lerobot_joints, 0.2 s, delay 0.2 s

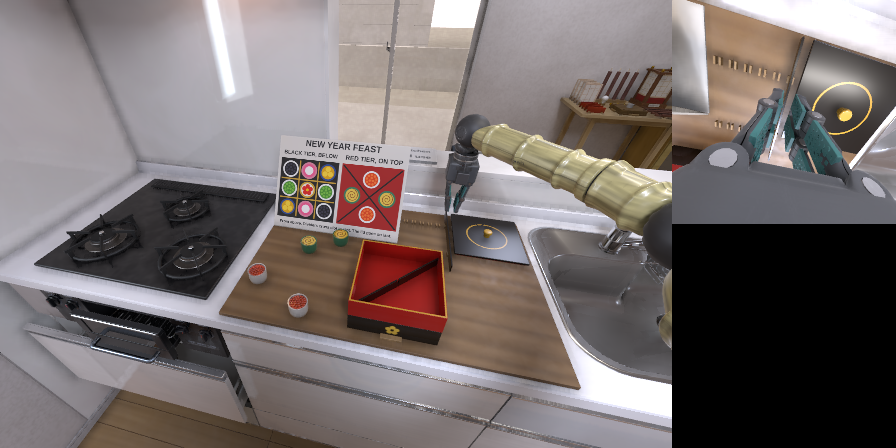R joints 95 32 83 63 96 88 39, 957 -252 126, -1 0 -100, -13 -99 0, 14. Torso joints 641. Base. Camera 137 10 653, 78 10 -61, 13 -99 0
{"j1.pos": 94.8, "j2.pos": 32.2, "j3.pos": 82.9, "j4.pos": 63.5, "j5.pos": 96.0, "j6.pos": 88.2, "j7.pos": 38.7, "grip.pos": 13, "t1.pos": 641.3, "forward.pos": 0.0, "left.pos": 0.0, "turn_left.pos": 0.0}

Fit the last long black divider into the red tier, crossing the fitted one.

{"j1.pos": 93.8, "j2.pos": 31.8, "j3.pos": 82.6, "j4.pos": 62.6, "j5.pos": 95.4, "j6.pos": 86.7, "j7.pos": 36.2, "grip.pos": 13, "t1.pos": 641.4, "forward.pos": 0.0, "left.pos": 0.0, "turn_left.pos": 0.0}
